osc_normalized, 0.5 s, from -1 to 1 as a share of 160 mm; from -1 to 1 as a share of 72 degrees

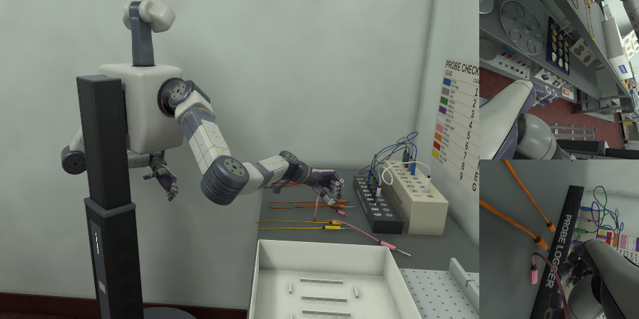R 410 -560 50, 20 -79 -58, 97 24 0, 16, tips 17 24 106, 18 67 107, 7 44 74, -10 40 66, -21 39 59. L 98 27 15, -83 -56 -4, -51 73 46, 96, tips 15 12 123, 21 -106 124, 4 -106 125, -13 -107 122, -28 -104 102. Base. Camera -656 -1246 591, 64 70 -31, 74 -67 1

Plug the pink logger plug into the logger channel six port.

[0.005, 0.001, 0.011, -0.004, 0.001, -0.024, 0.78, 0.001, 0.037, -0.005, 0.001, -0.025, -0.004, 0.000, 0.000, 0.000, 0.001, -0.001, -0.005, 0.004, 0.000, -0.006, 0.000, 0.000, 0.000, 0.000, 0.000, 0.000, -1.00, 0.000, 0.000, 0.000, 0.000, 0.000, 0.000, 0.000, 0.000, 0.000, 0.000, 0.000, 0.000, 0.000, 0.000, 0.000, 0.000, 0.000, 0.000]
